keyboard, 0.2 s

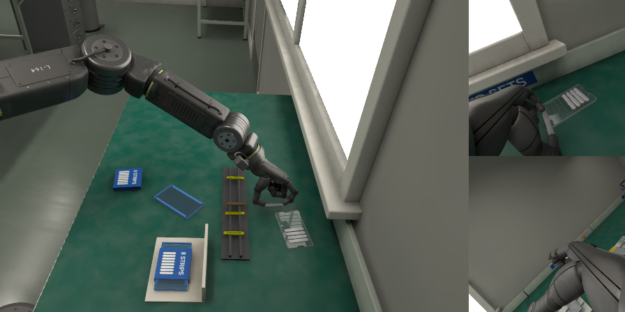R -419 308 12, 71 10 70, 71 -8 -70, 81, tips 13 -10 103, 18 89 104, 3 90 105, -11 90 102, -24 88 86. L 123 599 600, 4 94 -34, -99 -1 -14, 25, tips 13 -13 91, 13 -65 91, 5 -36 58, -8 -34 52, -18 -34 47. Base. Camera 630, 3 61 79, 100 -5 0

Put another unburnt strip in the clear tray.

L> d23 f10 s21 q1 x4
